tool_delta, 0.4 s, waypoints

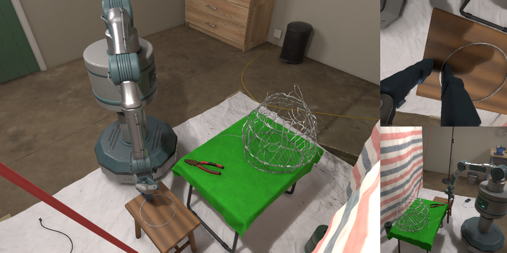R -196 1079 700, 0 100 0, 66 -1 -75, 24. Camera 1394, 0 67 74, 100 0 0

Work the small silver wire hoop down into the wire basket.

R500421503500500500500
